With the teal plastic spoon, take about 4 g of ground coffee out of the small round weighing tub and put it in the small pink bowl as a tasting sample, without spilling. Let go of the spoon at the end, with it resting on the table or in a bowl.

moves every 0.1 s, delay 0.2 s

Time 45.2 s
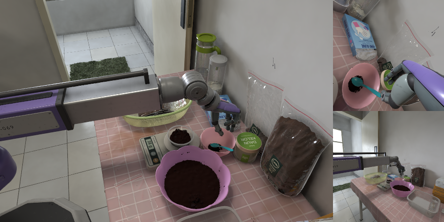C541 R548649398518594472585500553023t515528622i523566623m506567623r491531578l482532570e493603390

R502481496505500503500
R501489497
R500495498
hold
R499499500
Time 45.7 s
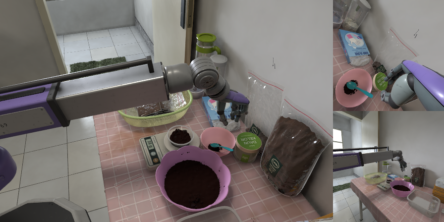C541 R549637396512598481585500553023t515528622i523566623m506567623r491531578l482532570e497591384

hold
hold
R500499500
hold
hold
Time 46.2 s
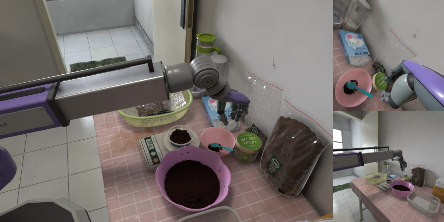C541 R549637396512598481585500553023t515528622i523566623m506567623r491531578l482532570e497591384

hold
hold
hold
hold
hold
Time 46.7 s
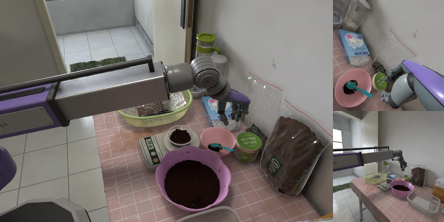C541 R549637396512598481585500553023t515528622i523566623m506567623r491531578l482532570e497591384

hold
hold
hold
hold
hold
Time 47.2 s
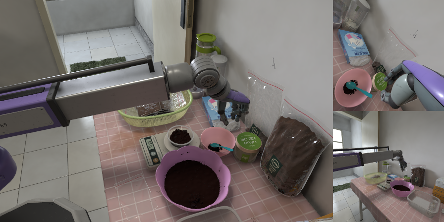C541 R549637396512598481585500553023t515528622i523566623m506567623r491531578l482532570e497591384

done
